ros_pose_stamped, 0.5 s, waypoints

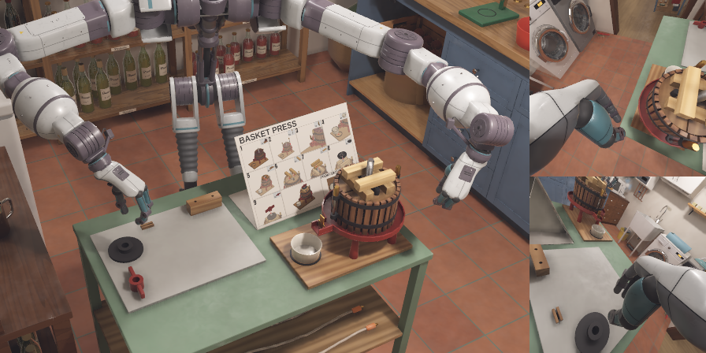R 637 -331 170, 0 1 -100, 65 76 1, 38, tips 22 28 153, 30 87 154, 5 87 154. L 820 511 246, -53 -3 -85, -76 47 45, 3, tips 21 -41 153, 24 -76 155, 9 -54 93. Base. Camera 2112 -333 1449, -76 20 -62, 23 97 3
right_pose: {position: {x: 0.6371, y: -0.3313, z: 0.1699}, orientation: {x: -0.347, y: -0.938, z: -0.005, w: 0.002}}
right_gripper: {position: 0.0382}
right_thumb: {thumb_x: 0.0218, thumb_y: 0.0285, thumb_z: 0.1530}
right_index: {index_x: 0.0302, index_y: 0.0871, index_z: 0.1544}
right_middle: {middle_x: 0.0054, middle_y: 0.0870, middle_z: 0.1544}
left_pose: {position: {x: 0.8199, y: 0.5111, z: 0.2463}, orientation: {x: 0.499, y: -0.822, z: -0.128, w: 0.242}}
left_gripper: {position: 0.0034}
left_thumb: {thumb_x: 0.0215, thumb_y: -0.0410, thumb_z: 0.1527}
left_index: {index_x: 0.0236, index_y: -0.0756, index_z: 0.1555}
left_middle: {middle_x: 0.0086, middle_y: -0.0540, middle_z: 0.0930}
base: {forward: 0.0000, left: 0.0000, turn_left: 0.000}

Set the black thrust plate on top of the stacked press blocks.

right_pose: {position: {x: 0.6222, y: -0.3656, z: 0.0649}, orientation: {x: -0.348, y: -0.938, z: -0.004, w: 0.001}}
right_gripper: {position: 0.0380}
right_thumb: {thumb_x: 0.0220, thumb_y: 0.0281, thumb_z: 0.1530}
right_index: {index_x: 0.0302, index_y: 0.0869, index_z: 0.1543}
left_pose: {position: {x: 0.8200, y: 0.5112, z: 0.2458}, orientation: {x: 0.499, y: -0.822, z: -0.128, w: 0.242}}
left_gripper: {position: 0.0036}
left_thumb: {thumb_x: 0.0214, thumb_y: -0.0408, thumb_z: 0.1527}
left_index: {index_x: 0.0235, index_y: -0.0757, index_z: 0.1555}
left_middle: {middle_x: 0.0085, middle_y: -0.0547, middle_z: 0.0922}
base: {forward: 0.0000, left: -0.0001, turn_left: 0.000}
